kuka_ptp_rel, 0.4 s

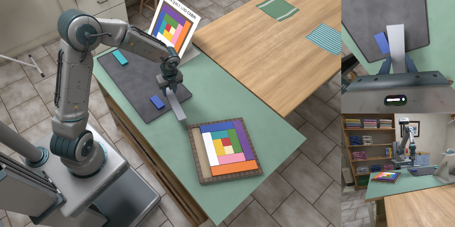R joints -25 30 -35 112 24 45 89, 524 -26 112, 1 0 -100, 92 -40 1, 39. Torso joints 555. Base. Camera 64 -461 973, 38 35 -86, 69 -73 1

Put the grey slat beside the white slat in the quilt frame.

PTP_REL {A1 9.65, A2 -1.55, A3 -2.26, A4 2.05, A5 0.61, A6 -0.08, A7 -7.10}
GRIP(33.9)
